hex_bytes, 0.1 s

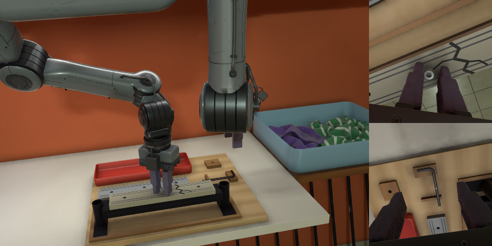R 123 428 967, 0 100 0, 18 0 -98, 72. L -87 486 795, 0 100 0, 92 0 -39, 22. Base. Camera 590, -2 36 93, 100 6 0

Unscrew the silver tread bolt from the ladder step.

8008008008008008003BE7FC7FD8017F77FD950FF5800800800
